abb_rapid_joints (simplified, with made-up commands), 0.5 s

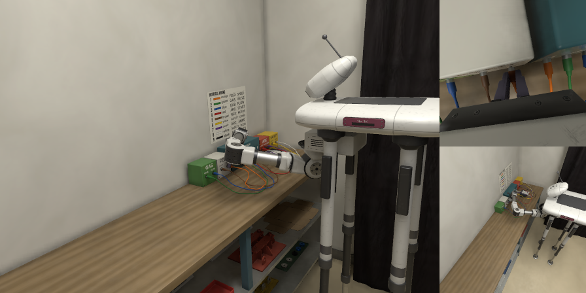R joints -39 101 87 105 101 81 -69, 806 -119 63, 41 1 -91, 2 -100 0, 13. Torso joints 557. Base. Camera -293 1315 668, 61 -75 -26, -78 -62 -7
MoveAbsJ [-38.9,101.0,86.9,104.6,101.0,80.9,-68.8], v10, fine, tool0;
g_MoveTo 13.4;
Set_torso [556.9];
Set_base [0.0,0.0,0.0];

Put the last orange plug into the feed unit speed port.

MoveAbsJ [-38.9,101.0,86.9,104.4,101.1,80.8,-68.6], v10, fine, tool0;
g_MoveTo 0.3;
Set_base [0.2,0.0,0.0];
